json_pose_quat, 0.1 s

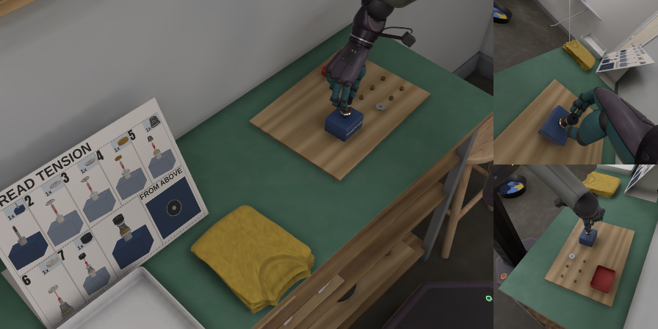R 551 19 110, 0 0 -100, -10 99 0, 25, tips 17 26 124, 24 67 125, 6 64 125, -10 43 56, -22 42 51. Base. Camera -57 991 1186, 45 -46 -76, -72 -69 0
{"arm": {"position": [0.551, 0.019, 0.110], "rotation": [0.001, -0.051, 0.999, -0.001], "gripper": 0.025, "thumb": [0.017, 0.026, 0.124], "index": [0.024, 0.067, 0.125], "middle": [0.006, 0.064, 0.125], "ring": [-0.010, 0.043, 0.056], "little": [-0.022, 0.042, 0.051]}, "base": [0.000, 0.000, 0.000]}

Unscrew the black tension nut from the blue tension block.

{"arm": {"position": [0.551, 0.020, 0.111], "rotation": [0.000, 0.097, 0.995, -0.001], "gripper": 0.031, "thumb": [0.015, 0.024, 0.124], "index": [0.024, 0.069, 0.125], "middle": [0.006, 0.070, 0.124], "ring": [-0.010, 0.041, 0.062], "little": [-0.022, 0.041, 0.055]}}
